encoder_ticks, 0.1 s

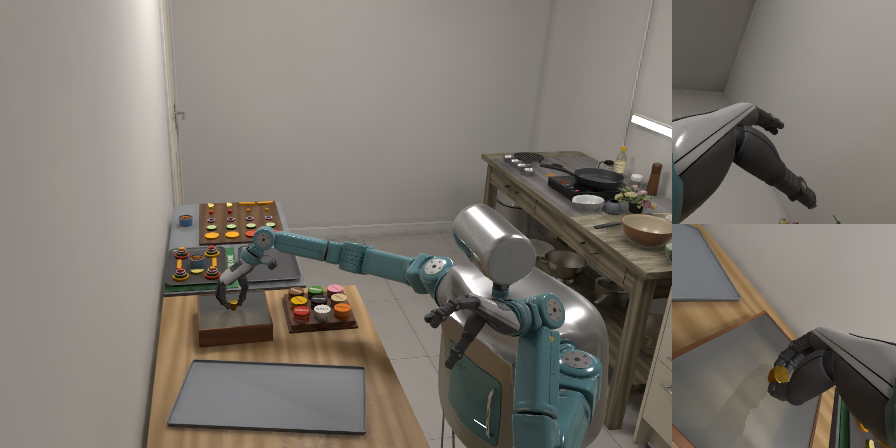R joints 69 71 -35 50 82 -67 -25, 538 -667 78, 0 0 -100, 100 -9 0, 20, tips 15 29 124, 24 65 125, 7 64 125. L joints 94 36 -15 144 23 -115 38, 455 259 468, 88 9 -46, -45 -8 -89, 96, tips 15 12 123, 21 -106 124, 4 -106 125. Torso joints 217. Base. Camera 1036 1013 1059, -41 -83 -38, -90 44 3
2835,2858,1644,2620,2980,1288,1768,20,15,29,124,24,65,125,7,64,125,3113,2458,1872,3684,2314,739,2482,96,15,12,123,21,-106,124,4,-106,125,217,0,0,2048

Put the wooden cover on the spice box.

2853,2865,1646,2632,2971,1267,1776,5,16,44,119,23,56,123,6,57,122,3112,2458,1875,3685,2316,738,2482,96,15,12,123,21,-106,124,4,-106,125,217,0,0,2048
